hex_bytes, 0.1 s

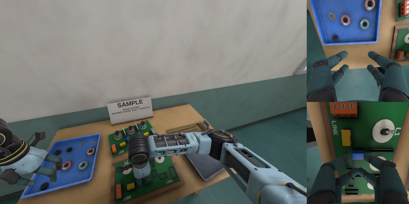R -49 539 185, 0 100 0, -30 0 95, 19, tips 19 -17 130, 19 18 131, -19 5 127, -19 -5 126. L -371 412 141, 0 100 0, 98 0 19, 44, tips 19 30 131, 19 -30 131, -19 -30 131, -19 31 131. Base. Camera 587, 0 58 81, 100 0 0

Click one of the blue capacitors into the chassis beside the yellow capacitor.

809802810800800800F728008008008008008008008008008008008008008008008008008009A0800800800800800800800800800800800800800800800
